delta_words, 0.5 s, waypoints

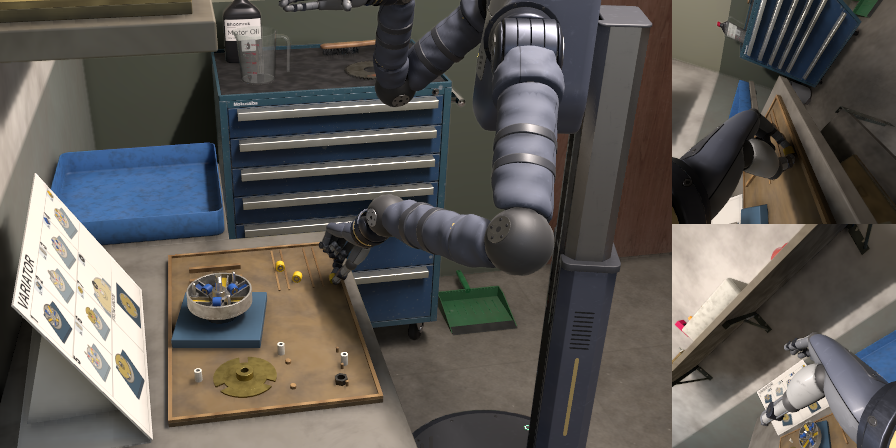R -36 350 1509, -32 11 -94, -94 -19 30, 96, tips 15 -12 123, 21 106 124, 4 106 125, -13 107 122, -28 104 102. L -1 841 1374, -44 90 -3, 16 5 -99, 2, tips 15 -35 124, 16 -59 125, 6 -44 71, -10 -40 63, -21 -39 57. Camera 1769, 0 47 88, 100 0 0

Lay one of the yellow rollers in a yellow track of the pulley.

R right 0 L left 1 up 22 near 1 tipaway 0 close 2t501488496i502510496m500500494r500500495l500499496
